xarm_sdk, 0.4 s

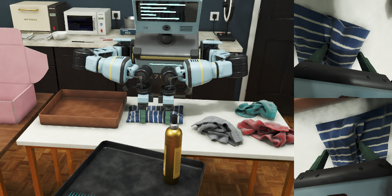R 475 -87 816, 1 1 -100, -100 -5 -1, 91. L 474 25 815, 0 0 -100, 100 5 0, 89. Base. Camera 1674 38 1477, -90 -8 -43, -9 100 1
right.set_servo_cartesian([475.5, -87.1, 815.6, -179.7, 0.3, -87.0])
right.set_gripper_position(701)
left.set_servo_cartesian([473.9, 25.2, 814.6, -179.8, -0.2, 93.1])
left.set_gripper_position(686)
base.move(0.0, 0.0, 0.0)

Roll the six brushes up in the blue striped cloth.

right.set_servo_cartesian([480.0, -86.0, 815.8, -179.2, 0.3, -87.0])
right.set_gripper_position(655)
left.set_servo_cartesian([478.5, 26.0, 814.9, -180.1, -0.2, 93.1])
left.set_gripper_position(640)
